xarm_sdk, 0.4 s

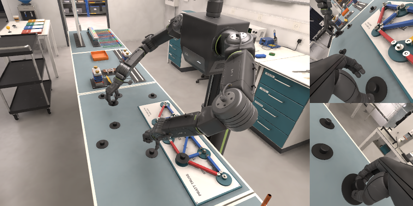R 483 -261 79, 0 -1 -100, 96 27 0, 17, tips 13 24 104, 20 54 106, 5 53 105, -8 34 51, -18 33 46. L 381 150 64, -1 0 -100, -15 99 0, 44, tips 13 -11 104, 20 -67 106, 6 -67 106, -8 -33 55, -18 -33 50. Base. Camera 639 757 737, -33 -77 -55, -93 37 3
right.set_servo_cartesian([483.3, -261.0, 79.0, -179.8, 0.3, 105.8])
right.set_gripper_position(174)
right.move_thumb(12.6, 24.0, 104.5)
right.move_index(19.5, 53.7, 105.7)
right.move_middle(5.4, 52.6, 105.2)
right.move_ring(-8.4, 33.7, 51.4)
right.move_little(-17.7, 33.1, 46.5)
left.set_servo_cartesian([381.4, 150.0, 64.2, 179.9, -0.5, -171.3])
left.set_gripper_position(459)
left.move_thumb(12.5, -11.2, 104.3)
left.move_index(19.7, -67.2, 105.6)
left.move_middle(5.7, -67.3, 105.6)
left.move_ring(-8.5, -33.4, 55.1)
left.move_little(-18.1, -32.7, 49.7)
base.move(0.0, 0.0, 0.0)

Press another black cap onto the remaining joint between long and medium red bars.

right.set_servo_cartesian([398.3, -176.0, 78.9, -179.6, -0.1, 105.9])
right.set_gripper_position(18)
right.move_thumb(14.4, 41.9, 98.6)
right.move_index(18.0, 43.7, 102.6)
right.move_middle(5.0, 43.2, 101.5)
right.move_ring(-8.3, 34.2, 48.8)
right.move_little(-17.5, 33.0, 44.8)
left.set_servo_cartesian([386.1, 144.5, 47.4, 180.3, -0.2, -174.0])
left.set_gripper_position(460)
left.move_thumb(12.6, -11.1, 104.5)
left.move_index(19.5, -67.5, 105.5)
left.move_middle(5.2, -67.1, 105.6)
left.move_little(-17.9, -32.7, 49.4)
base.move(0.1, -0.1, 0.0)
